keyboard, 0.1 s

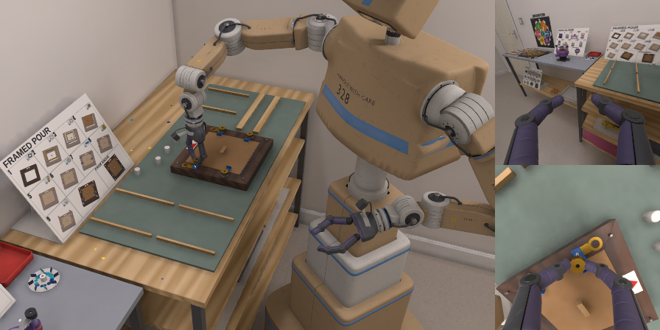R -168 1062 1417, 0 100 0, -59 0 81, 18, tips 0 -17 145, 0 17 146. L 193 968 945, -95 27 -16, -16 0 99, 42, tips 0 30 146, 0 -29 147. Base. Camera 1937, 0 61 79, 100 -1 0

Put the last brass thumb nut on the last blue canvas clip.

R> a2 f1 s1 x15
